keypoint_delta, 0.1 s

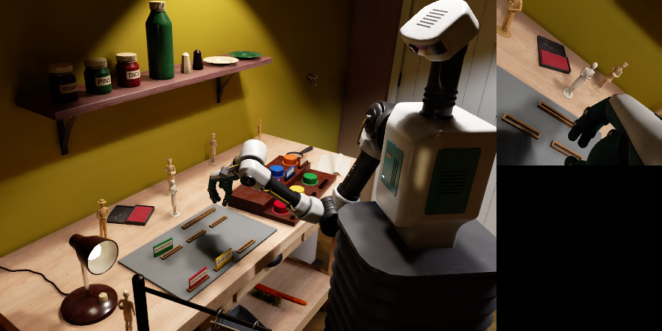R -74 669 1186, -5 100 5, -76 -7 64, 17, tips 14 31 124, 24 62 125, 6 62 125, -10 40 66, -22 39 59. Base. Camera 1684, 1 42 91, 100 -2 0

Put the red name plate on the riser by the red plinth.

R500500501t500500500i500501500m500499500r500500500l500500500 B489495569
